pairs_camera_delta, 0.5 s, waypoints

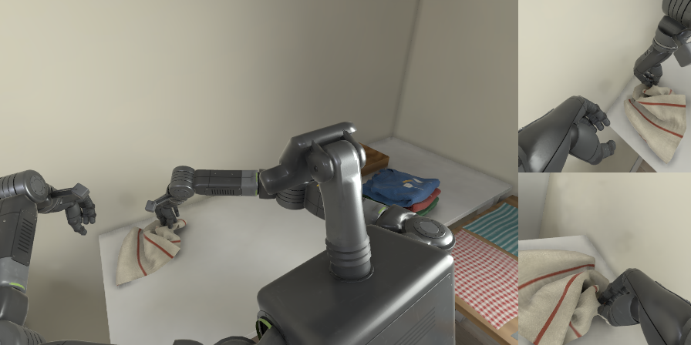R -294 169 952, 4 85 53, -81 -28 51, 0, tips 13 42 124, 21 52 126, 3 51 125, -13 47 122, -28 49 109. L -452 137 770, 4 83 56, 7 56 -83, 25, tips 15 -27 124, 21 -67 125, 4 -67 125, -12 -68 122, -28 -69 109. Base. Camera 675, -5 -86 -51

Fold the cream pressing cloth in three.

R: position x=+35 y=-32 z=+4 rotation rx=+0.1 ry=+1.7 rz=+0.9 thumb thumb_x=+7 thumb_y=+35 thumb_z=-20 index index_x=-2 index_y=-20 index_z=-10 middle middle_x=+2 middle_y=-11 middle_z=-5 ring ring_x=+0 ring_y=+1 ring_z=+0 little little_x=+0 little_y=+0 little_z=+0 | L: position x=+0 y=+0 z=+0 grip=+1 thumb thumb_x=+0 thumb_y=+0 thumb_z=+0 index index_x=+0 index_y=+1 index_z=+0 middle middle_x=+0 middle_y=+0 middle_z=+0 ring ring_x=+0 ring_y=+0 ring_z=+0 little little_x=+0 little_y=+0 little_z=+0 | base forward=+0 left=+0 turn_left=+0.0
